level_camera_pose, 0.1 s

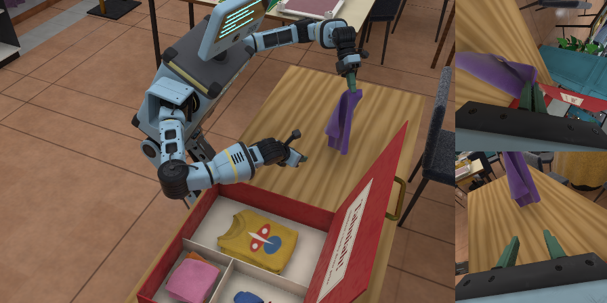R 251 1043 1133, 57 59 58, 70 2 -71, 50. L 471 919 1358, 15 70 -69, 14 -71 -69, 3. Base. Camera 2056, 0 67 74, 100 0 0
R563761533557559558570502429050 L618730589515570431514429431003 B500500500

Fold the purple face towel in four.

L616726593509570430509429430002
